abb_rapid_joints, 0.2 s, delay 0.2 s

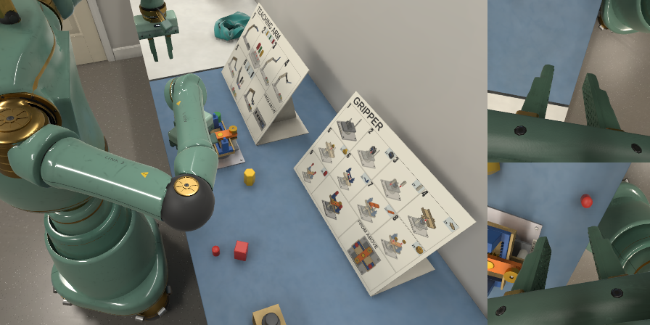R joints 92 43 -91 127 -132 108 105, 385 -150 153, 0 0 -100, -83 -56 0, 42. L joints 106 48 -84 130 140 -119 33, 373 174 259, 0 1 -100, -100 0 0, 33. Torso joints 286. Base. Camera 316 -756 847, 20 61 -77, 95 -31 0
T_ROB_R: MoveAbsJ [91.8,42.8,-90.5,126.6,-132.5,108.0,105.4], vmax, fine, tool0;
T_ROB_R: g_MoveTo 42.2;
T_ROB_L: MoveAbsJ [105.8,47.6,-83.5,130.0,140.2,-118.5,32.9], vmax, fine, tool0;
T_ROB_L: g_MoveTo 33.1;
Set_torso [286.2];
Set_base [0.0,0.0,0.0];

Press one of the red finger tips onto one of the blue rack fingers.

T_ROB_R: MoveAbsJ [82.3,49.1,-95.7,127.6,-140.7,99.4,105.8], vmax, fine, tool0;
T_ROB_L: MoveAbsJ [105.9,47.6,-83.6,130.0,140.2,-118.6,33.0], vmax, fine, tool0;
